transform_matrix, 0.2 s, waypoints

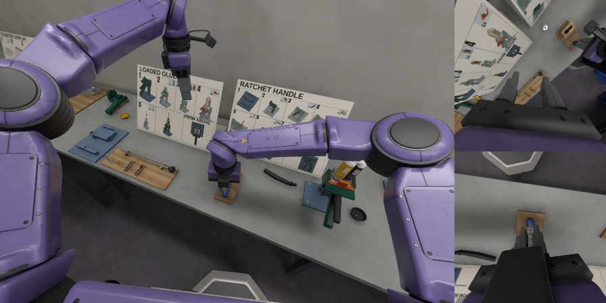R 423 43 68, 0 0 -100, -1 100 0, 14. L 614 182 311, 0 0 -100, -97 -23 0, 46. Base. Camera 127 7 607, 65 6 -76, 9 -100 0
right matrix: -1.000 -0.011 -0.002 0.423 -0.011 1.000 0.003 0.043 0.002 0.003 -1.000 0.068; gripper: 0.014
left matrix: 0.227 -0.974 -0.004 0.614 -0.974 -0.227 -0.002 0.182 0.001 0.005 -1.000 0.311; gripper: 0.046
base: 0.000 0.000 0.000

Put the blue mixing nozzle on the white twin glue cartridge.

right matrix: -1.000 -0.012 -0.002 0.422 -0.012 1.000 0.003 0.043 0.002 0.003 -1.000 0.068; gripper: 0.000
left matrix: 0.227 -0.974 -0.004 0.614 -0.974 -0.227 -0.001 0.182 0.000 0.005 -1.000 0.312
